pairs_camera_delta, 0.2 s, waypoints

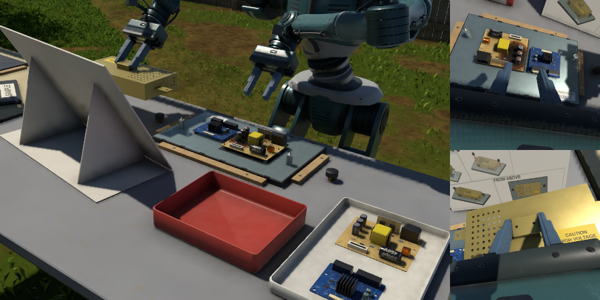R -256 -228 1282, -46 84 -27, -81 -28 51, 43. L 80 -142 1209, -46 85 -27, -81 -28 51, 44. Base. Camera 520, 3 -90 -44

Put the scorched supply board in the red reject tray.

R: position x=+0 y=-1 z=+0 rotation rx=+0.0 ry=-0.1 rz=+0.0 grip=-10 | L: position x=+0 y=+23 z=-23 rotation rx=+0.0 ry=+0.0 rz=+0.1 | base forward=+0 left=+0 turn_left=+0.0
